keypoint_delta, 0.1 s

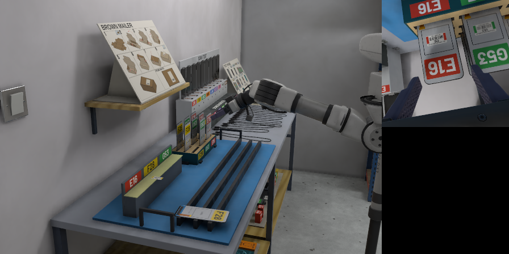R 111 459 1747, -80 52 29, -34 1 -94, 76. Camera 632, 0 28 96, 100 1 0

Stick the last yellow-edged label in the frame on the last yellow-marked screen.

R499498464484496462517505536
